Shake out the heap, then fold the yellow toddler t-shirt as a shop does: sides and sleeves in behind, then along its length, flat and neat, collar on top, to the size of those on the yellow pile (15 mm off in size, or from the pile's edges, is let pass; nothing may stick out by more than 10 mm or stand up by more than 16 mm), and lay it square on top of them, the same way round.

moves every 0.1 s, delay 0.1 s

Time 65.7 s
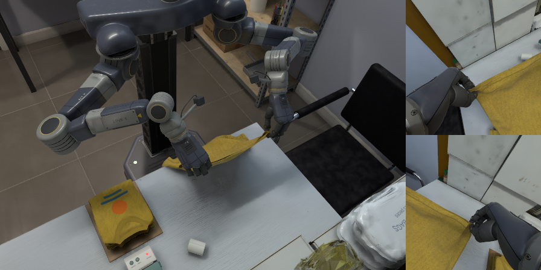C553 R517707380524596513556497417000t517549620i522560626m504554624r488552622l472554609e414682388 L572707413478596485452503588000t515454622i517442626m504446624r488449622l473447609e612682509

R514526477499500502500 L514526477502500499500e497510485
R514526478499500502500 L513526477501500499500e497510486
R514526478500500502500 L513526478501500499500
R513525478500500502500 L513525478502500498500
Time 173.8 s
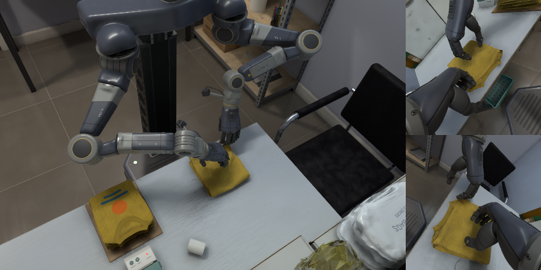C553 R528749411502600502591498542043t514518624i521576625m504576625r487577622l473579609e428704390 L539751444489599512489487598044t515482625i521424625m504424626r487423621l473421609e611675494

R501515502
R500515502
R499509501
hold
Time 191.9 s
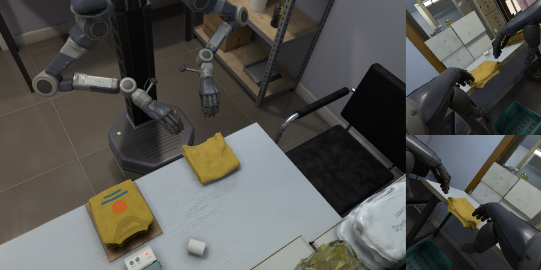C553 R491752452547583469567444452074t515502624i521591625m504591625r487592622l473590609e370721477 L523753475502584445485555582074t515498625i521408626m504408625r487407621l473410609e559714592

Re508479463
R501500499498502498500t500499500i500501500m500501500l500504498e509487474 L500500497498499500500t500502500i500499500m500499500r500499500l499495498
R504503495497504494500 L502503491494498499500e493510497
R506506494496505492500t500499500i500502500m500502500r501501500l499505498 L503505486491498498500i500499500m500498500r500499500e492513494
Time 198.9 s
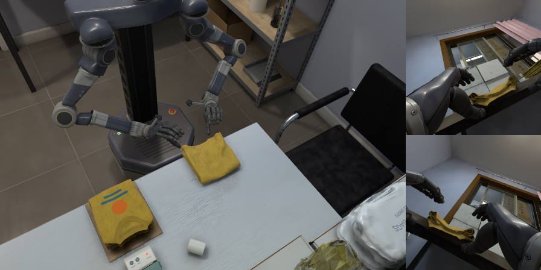C553 R497759442583509445509400498077t515501624i521593625m504593625r487594622l473595607e381752463 L529760459500517401498599517076t515499625i521408625m504408625r487407621l472406607e562750578

R501502497493498494500i500499500l500499500 L501502498492502499500r500501500l500499500e497506489
R500502497493498493500e512506499 L501501498492502499500
R501502497493497494500 L501501497492503498500
R501502497493498495500l500499501 L502501497493503498500
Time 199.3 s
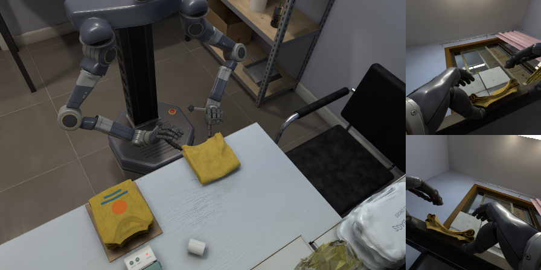C553 R498760441585495448499400509076t515501624i521592625m504593625r487593622l473593607e386754462 L529760458497504400501600504076t515499625i521408625m504408625r487407621l473406608e561752572

R501501497494498495500t500501500l500498501 L502502497494502499500
R502501496496498496500l500499501 L502501495495501499500t500495500i500503500m500501500
R504501495497499497500l500501500 L502500492t500501500i500501500m499500500
R507500491 L504500489t500501500
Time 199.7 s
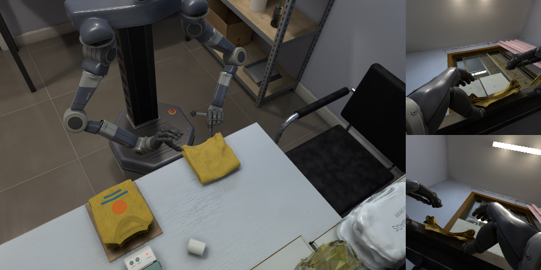C553 R499760439586484452491402517075t515502624i521592625m504592625r487593622l473592608e391755460 L530761456493495400503600495074t515498625i521409625m504408625r487407621l473406607e561753567

R511500488 L505500486i500499500e497504490
R512500488 L505500486
R510500489 L504500488m501500500
R505499494 L502499493
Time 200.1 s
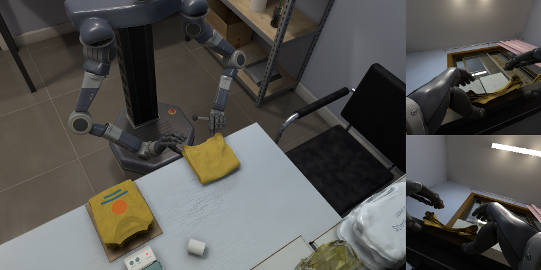C553 R503761435586482452490402518075t515502624i521592625m504592625r487593622l473593608e397756458 L532761450493494400503600494075t515498625i521409625m503408625r487407621l473406607e560754562

R501499499
hold
hold
L500500501
hold
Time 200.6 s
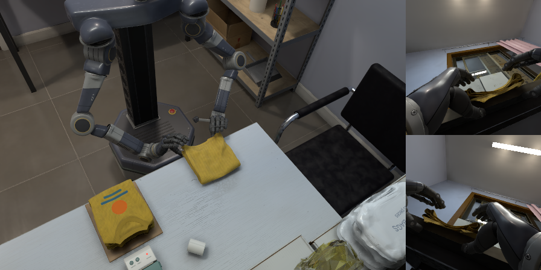C553 R505761433586482452490402518075t515502624i521592625m504592625r487593622l473594608e398756457 L533761448494495400503600494075t515498625i521409625m504408625r487407621l473406607e560754560

R500500501
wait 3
Rt500502500i500497500m500499500r500496500l500497501 Li500501500r500503500l500503501
Rt500507500i500495500m500498500 Lt500495500i500503500m500502500
Rt500502500i500498500m500499500 Lt500498500m500503500l500501501
Rt500507500i500496500m500497500 Lt500498500m500501500r500501500l500501500
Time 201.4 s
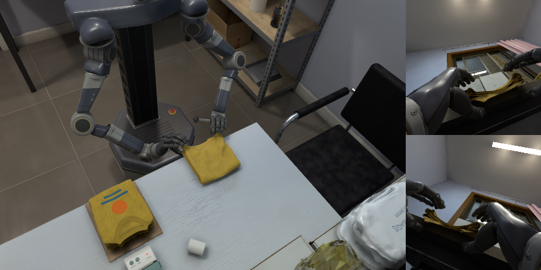C553 R505761433586482452490402518069t515506624i521588625m504591625r487589622l473591609e398756457 L533761448494495400503600494071t515496625i521411625m504409625r488410621l473409608e560754560

Rt500499500i500501500 Lt500492500i500505500m500503500l500501500
Ri500501500 Lt500499500i500501500m500501500
Rt500501500i500498500r500497500l500497501 Lt500495500i500504500m500503500r500504500l499500500
Rt500507500i500495500m500499500 Lt500501500i500501500m499500500
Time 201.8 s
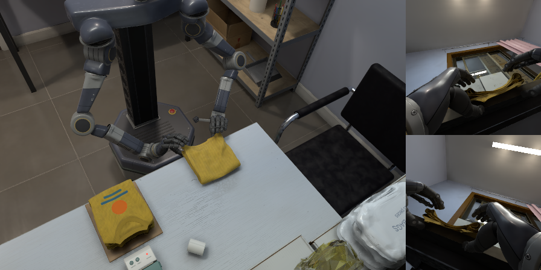C553 R505761433586482452490402518067t515506624i521588625m504589625r487589622l473591609e398756457 L533761448494495400503600494064t515492625i521414625m504411625r488411621l473413610e560754560

Rt500502500i500498500m500497500 Lt500495500i500504500m500502500
Rt500503500i500498500 Lt500501500i500499500m500502500
Rt500501500i500498500m500497500r500497500l500498500 Lt500497500i500502500r500503500l500501499
R500499500t500502500m500499500l500497500 Lt500499500m500503500l500498499
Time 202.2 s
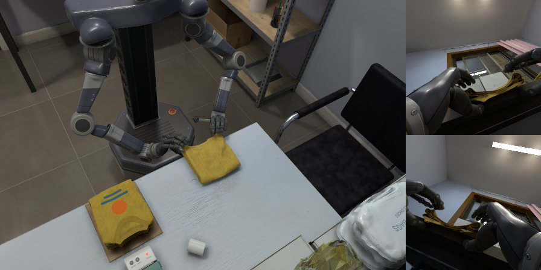C553 R505761433586482452490402518059t515511625i521584625m504586625r487586622l473588610e398756457 L533761448494495400503600494060t515490625i521416625m504414625r488414621l473415610e560754560

Rt500508499i500495500m500498500 Lt500498500m500501500l499500499
Rt500501500i500498500m500499500r500499500 Lt500492499i500505500m500503500l499498498
Rt500505500i500496500m500497500r500496500l500497500 Lt500497500i500503500m500505500r500503500l499497498
Rt500499500i500499500m500495500 L500499500m500505500
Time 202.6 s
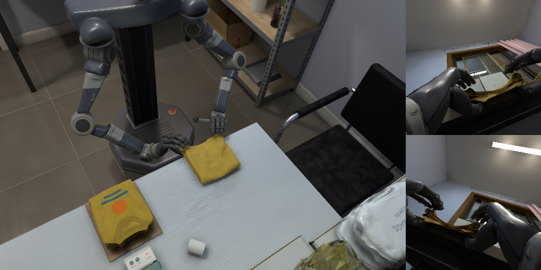C553 R505761433586482452490402518052t515515624i521580625m504585625r488584622l473585610e399756457 L533761448494495400503600494054t515487625i521419625m504415625r488417621l473417611e560754560

Rm500500501 Lt500497500i500503500m500502500l500502499
Rm500497500 Lt500501500i500501500m500501500r500501500l500503500
R500500500t500502500i500497500m500496500r500497500l500498500 Lt500498500i500503500m500504500r500504500l500504500
Rm500495500l500497500 Lt500497500m500502500l500504500
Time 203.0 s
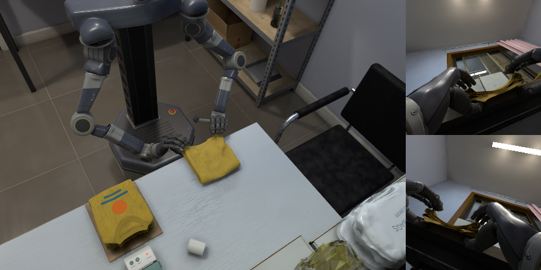C553 R505761433586482452490402518050t515515624i521579625m504581625r488580622l473582610e399756457 L533761448494495400503600494048t515484625i521422625m504420626r488420621l473418609e560754560

Rt500503500i500499500m501500500 Lt500498500m500503500
Rt500508500i500497500m500499500 Lt500496499i500503499
Rt500501500i500499500r500496500l500496500 Lt500497500i500503500m500504500r500503500l500503500
R499499500t500505500i500496500m500496500 Lt500497500i500502500m500501500
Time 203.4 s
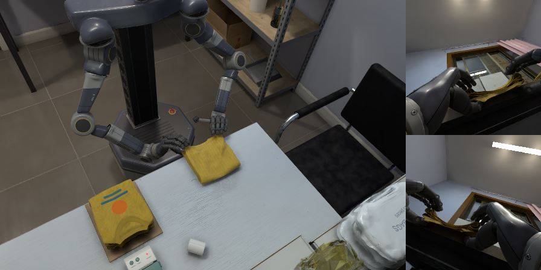C553 R505761433586482452490402518041t515521624i521576625m504578625r488577622l473579610e399756457 L533761448494495400503600494041t515480624i521426625m504424626r488423621l473421609e561754560

Rt500499500i500500501m500499500 Lt499500500m500502499
Rt500506499i500498500m500499500 Lt500496500i500502500m500502500r500506500l500506500
Rt500502500i500497500m500497500r500497500l500498500 Lt500497500i500504500m500504500r500504500l500504500
Ri500496500m500495500l500497500 Li500502500m500501500r500504500l500504500
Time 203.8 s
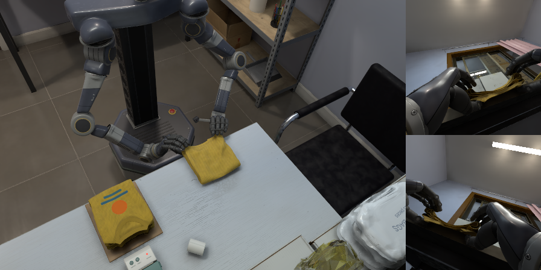C553 R505761432586482452490402518036t515523624i521574625m504576625r488573622l473575610e399756457 L533761448494495400503600494035t515477624i521428625m504427625r488429622l473427609e561754560

R500499500i500497500m500495500 Lt500492498i500505499m500502499r500504500l500504500
Rt500504500i500498500m500499500r500496500l500495500 Lt501486497i500507499m500504499
Rt500499500m500499500r500499500l500499500 Lt501489497i500505499
Rt500502500i500497500m500496500r500497500l500498500 Lt500493499i500504500m500503500r500502500l500502500
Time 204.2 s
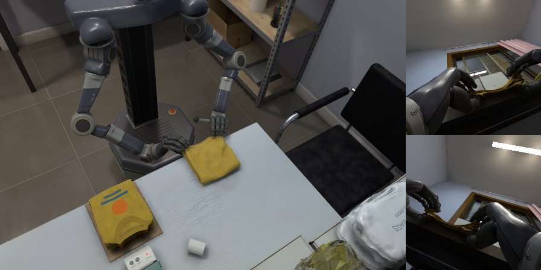C553 R505761432586482452490402518030t515525624i521570626m504571625r488569622l472571610e399756457 L533761448494495400503600494019t516467622i521435624m504431624r488433621l473431609e561754560

Rt500502500m500498500r500495500l500496500 Lt500495499i500504499m500503500r500503500l500503500
Rt500502500m500497500r500498500l500499500 Lm500503500r500503500l500503500
Rt500504499i500497499r500495500l500495500 Lt500498500i500502500r500503500l500503500
Rt500509498i500494499m500497499 Lt499502501i500500501r500503500l500503500
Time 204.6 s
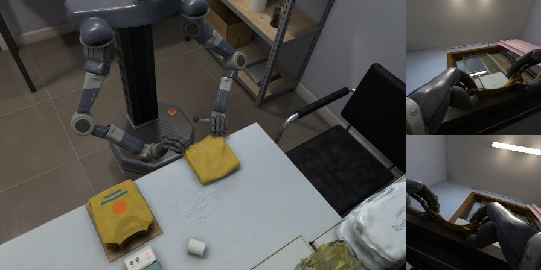C553 R505761432586482452490402518026t515527624i521567625m504568625r488566622l472568610e399756457 L533761448494495400503600494010t516461621i521439624m504434624r488436621l472434609e560754560

Rt501511498i500494499m500497499 Lt499504502i500499501
Rt501509498i500495499m500497499r500498500l500498500 Lt500502501i500500501m500501500r500502500l500502500
Rt501507498i500495499m500497499r500498500l500498500 Lt500497499i500503499m500502500r500502500l500502500
R500499500t500506498i500496499m500497499r500497500l500497500 Lt501494498i500504499m500503500
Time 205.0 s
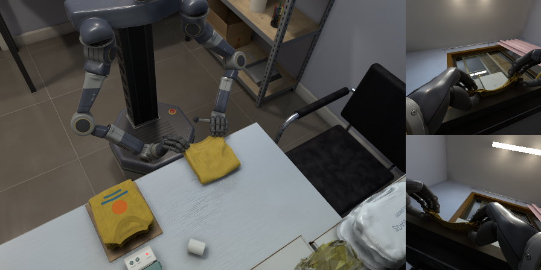C553 R505761432586482452490402518010t516537622i521560624m504564624r488562622l472564610e399756457 L533761448494495400503600494012t516464623i521438625m504435624r488439622l472437609e561754560

Ri500497499m500497500 Lt501492498i500505499m500503500r500502500
Ri500497499 Ll500501500
Rt500504499m500498500r500499500l500499500 Lt500494499i500504499m500502500l500502500
Rr500499500l500498500 L500499500t500494498i500505498m500503499r500502500l500502500
R500500500i500497500m500498500r500498500 Lt500493498l500502500
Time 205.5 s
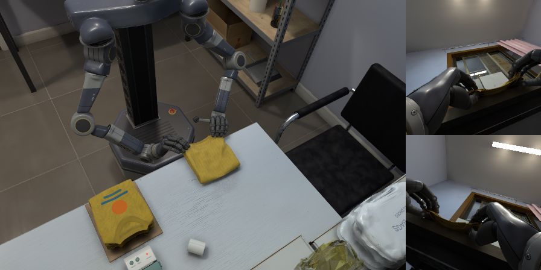C553 R505761432586482452490402518005t516540621i521558624m504561624r488559622l472561610e399756457 L533761448494495400503600494005t516460622i521441624m504439624r488441622l472440609e561754560

Rt500505499i500496500 Lr500502500
R500499500 Lm500502500
Rt500506498i499495498m500498499r500499500l500498500 Li499506499
Rm500497499r500498500 Ll500501500
Rt500507498i500495498 Lm500503499r500501500
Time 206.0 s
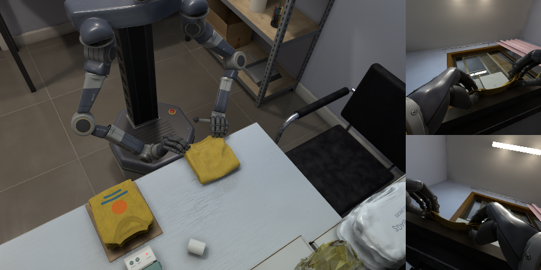C553 R505761432586482452490402518004t516540622i521558624m504560624r488557622l472558610e399756457 L533761448494495400503600494004t516459622i521441625m504440625r488444622l472441609e561754560

Lt500492497i500507498l500502500
Lr500502500
hold
Rl500499500
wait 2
R500496501502500501500e496501503 L499496501502500501500
R500493501504500502500 L499494501504500502500
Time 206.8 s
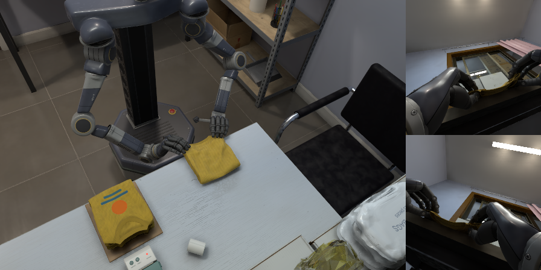C553 R505761432586482452490402518003t516540622i521558624m504560624r488555622l472557610e399756457 L533761448494495400503600494003t516460623i521441625m504441624r488445622l472444609e561754560

R500492501505500503500 L499492501505500503500
R500492501506500503500 L500491501506500504500
R499491501508500504500 L500490501507500504500
R499490500508500504500i499494499 L500490501508500504500
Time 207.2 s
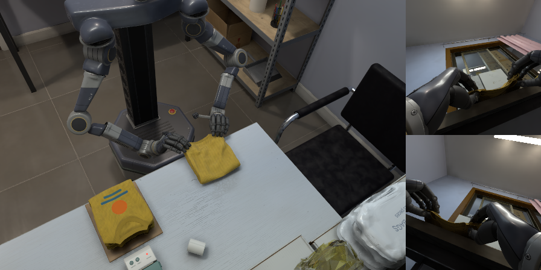C553 R506758432587490451494401511003t516540622i521558624m504560624r488555622l472557610e395755458 L533758448494502400498600502003t516460623i521441625m504441624r488446622l472444609e562752564

R499489500508500505500 L499489501509500505500
R500488500509500505500m500497499r500499500 L500489500510500505500e502496514
R500488500510500505500t501508498i500494498 L500488500510500505500
R500488500511500505500m500497500l500499500 L501487500510500505500
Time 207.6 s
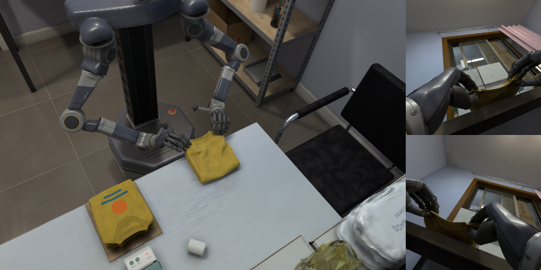C553 R506754431587503451502400497003t516540622i521557625m504559624r488555622l472556610e389753458 L533754448493515401491598516003t516460623i521441625m504441624r488446622l472444609e564750570

R500488500511500506500t501509497i500493498r500499500 L500487500511500506500
R500488500511500506500m500496499r500498500l501499500 L501488499511499506500
R499488499511500506500t501510497l501499500e489501510 L501488499512499506500t501491497
R500488498512500506500i499493498m500496499 L501488499512499506500
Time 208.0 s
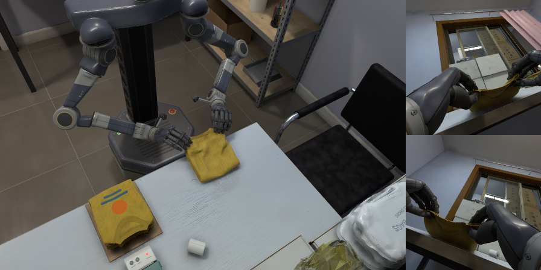C553 R506750431586519453511403480003t516539623i521557625m504558625r488554622l472556610e383751460 L534749447491531405482593532003t516460623i521442625m504441624r488446622l472444609e563749575

R500488499511499506500l500499500 L500488499511500506500
R500489499510499506500t501511496i499492497m501496499r500499500l500499500 L500488500510500506500
R500489498511500506500i500491497m501495498l500498500 L500488499510500506500m500503500
R501489499511500505500t501512496 L501489498511500506500
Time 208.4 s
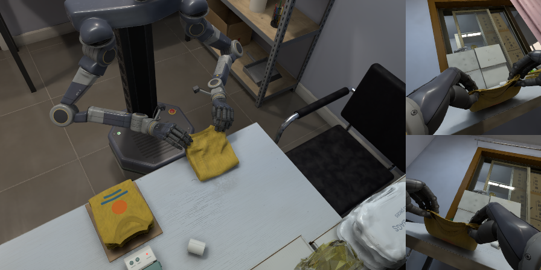C553 R506745431584535458520409464003t516539624i521557625m504558625r488552622l473554610e380752464 L534745447488545412474584547003t516460623i521442625m504441624r488446622l472444609e560752578

R501489499511500505500 L501490498511499506500i500507498
R501490498511500506500r500499499 L501491498511499506500r500501500l500501500
R500490498510500506500 L501490498511500506500t501490497
R500491499510500506500r500499500 L501491499510500505500i499507498m500503499
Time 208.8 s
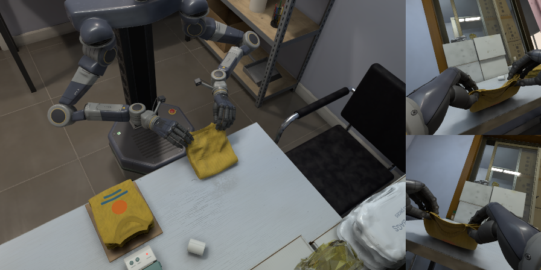C553 R507741430580549465528418450003t515538624i522556625m504557625r488551622l473553610e380747458 L534741446484558420466573560003t516460623i521442625m504442625r488446622l472444609e575732569

R501492499510500505500 L501491499509499505500
R501492498509500505500 L500492499509499505500t501489496i499508497r500501500l500501500e510457485
R500493498508500504500 L500493499508500504500m500503499e507458488
R500494499507500504500 L501494499507500504500e503467491
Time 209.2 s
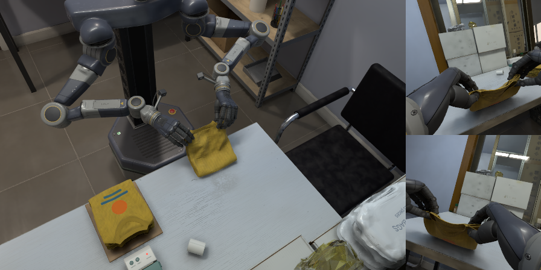C553 R507738429576560474534429439003t515538624i522556625m504557625r488551622l473553610e382733447 L534737446479568429461560570003t516460623i521442625m504442625r488447622l472445609e582712563

R500494499506500503500 L501494499506500503500e502472492
R501495499505500503500 L501494499505500503500i500508498
R500497500503500502500 L500496499503500502500
hold
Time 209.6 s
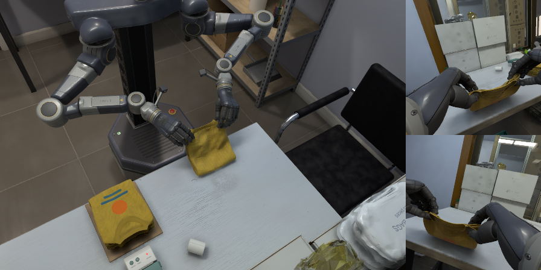C553 R507736429573566480538437432003t515538624i522556625m504557625r488551622l473553610e383723442 L535735445475573436458551575003t515460623i521442625m504442625r488447622l472445609e583699560

Lm500503499r500501500
Lt501488496i499508497
hold
Ll500501500
R500497501 L500497501
R500491501e501490498 L500492501m500504498e500490499
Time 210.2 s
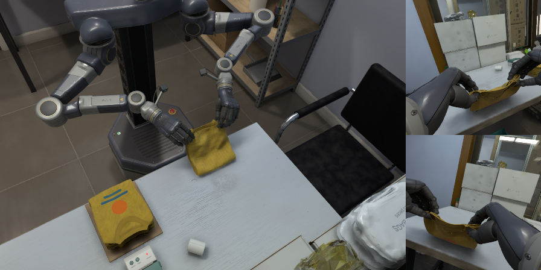C553 R507736429572566480538438432003t515538624i522556625m504557625r488551622l473553610e383722441 L535735445475573437458550575003t515460624i521442625m504443625r488448622l472446609e583698559

R499484501e501483499 L499485501e500484499
R499479500e500479499 L499479501e500479499
R499475500e501476498 L499474501m501503499e500475499
R500476501e501478499 L499476501e500477499
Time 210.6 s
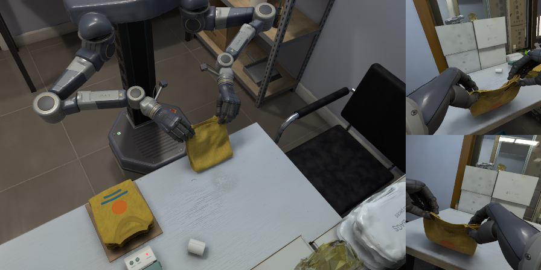C553 R507728429572566480539438432003t515538624i522556625m504557625r488551622l473553610e383716441 L535727445475573437458550575002t515460624i521442625m503443625r488448622l472446609e583691559

R499478501e501479500 L500478501e500479499
R499480500e500480500 L500480501e500480499
R499480500e501480500 L500480501e500481499
R500480501e501481500 L499480501e500481499
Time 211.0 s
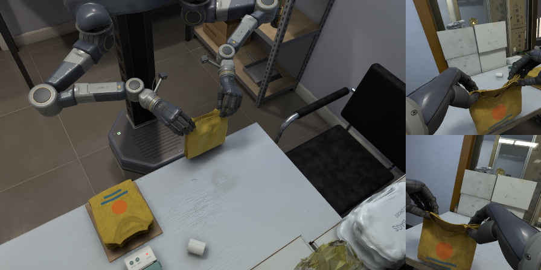C553 R507718429572566480539438432003t515538624i522556625m504557625r488551622l473553610e383706441 L535718445475573437458550575003t515460624i521442625m504443625r488448622l472446609e582681559

R500478501e501479499 L499477501e500479499
R499479501e501480499 L499479501e500480499
R499483501e500483500 L500483501e500484499
R499482501e500482500 L500482501e500483499
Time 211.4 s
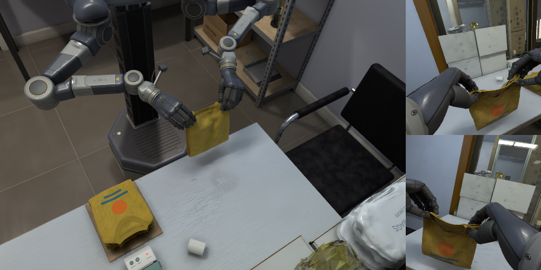C553 R507709429572566480539438432003t515538624i522556625m504557625r488551622l473553610e383697440 L535709445475573437458550575003t515460624i521442625m504443625r488448622l472446609e582672559

R499481501e501482500 L500481500e500482499
R499484501e501484500 L499484501e500485498
R500490500e500489502 L499490501e501491498
R500496500e501496502 L499496501e501497499
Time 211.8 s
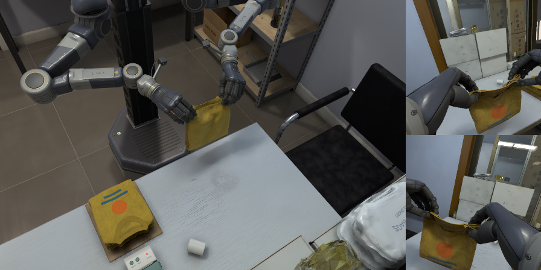C553 R507702429572566480539438432003t515538624i522556625m504557625r488551622l473553610e383689441 L535702445475573437458550575003t515460624i521442625m504443625r488448622l472446609e582664559

Le500500499
hold
hold
hold
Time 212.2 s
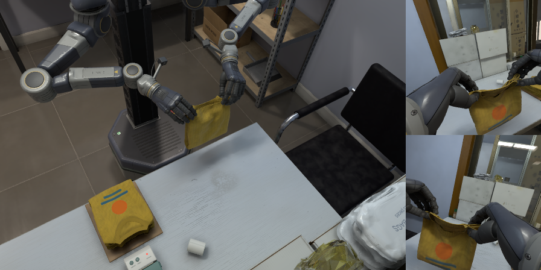C553 R507702429572566480538438432003t515538624i522556625m504557625r488551622l473553610e383688441 L535702445475573437458550575003t515460624i521442625m504443625r488448622l472446609e583663559

hold
hold
hold
R499499501
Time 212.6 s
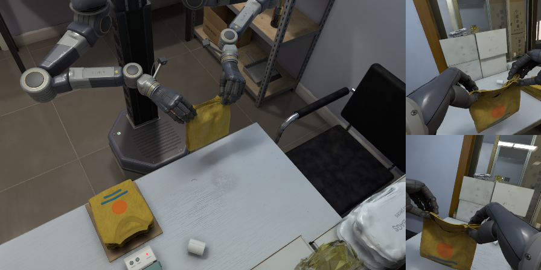C553 R507702429572566480539438432003t515538624i522556625m504557625r488551622l473553610e383688441 L535701445475573437458550575003t515460624i521442625m504443625r488448622l472446609e583663559

hold
hold
Le500503500
Le501513503
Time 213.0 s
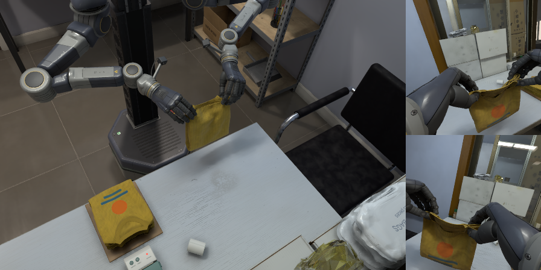C553 R507702429572566480539438432003t515538624i522556625m504557625r488551622l473553610e383688441 L535701445475573437458550575003t515460624i521442625m504443625r488448622l472446609e583663559

Le500524504
Le499525503
R499499501501500500500 L500499501501500500500e499524504
R498498502502500501500 L499498502502500501500
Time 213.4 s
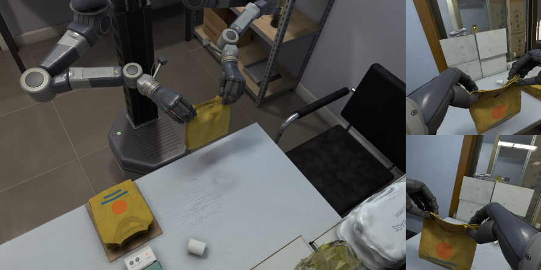C553 R507702429572567480539438432003t515538624i522556625m504557625r488551622l473553610e383688441 L535701445475573437458550575003t515460624i521442625m504443625r488448622l472446609e583672561

R497497504503500502500 L498496503503499502500
R497496506505500503500 L497496505505499503500
R496496506505500503500 L496496506506500503500
R495496507506500503500 L496495507506500503500
